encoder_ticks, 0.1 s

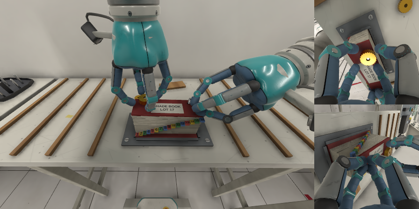R joints 70 66 -97 131 -93 11 -159, 305 -82 92, 1 82 -57, 71 40 58, 4, tips 0 -8 122, 9 0 123, 0 10 123, -6 0 121. L joints 74 25 -70 112 -103 95 120, 328 25 98, 0 0 -100, 93 36 0, 40, tips 0 27 123, 26 0 123, 0 -26 123, -26 0 123. Torso joints 486. Base. Head 0 43. Camera 159 0 234, 73 0 -68, 0 -100 0
2840,2799,939,3539,989,2168,241,4,0,-8,122,9,0,123,0,10,123,-6,0,121,2887,2330,1249,3323,876,3127,3417,40,0,27,123,26,0,123,0,-26,123,-26,0,123,486,0,0,2048,2048,2536

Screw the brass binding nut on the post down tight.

2837,2793,938,3534,990,2168,239,5,0,-10,123,9,0,123,0,9,123,-9,0,122,2865,2321,1271,3321,860,3154,3722,40,0,27,123,26,0,122,0,-26,123,-26,0,123,486,0,0,2048,2048,2536
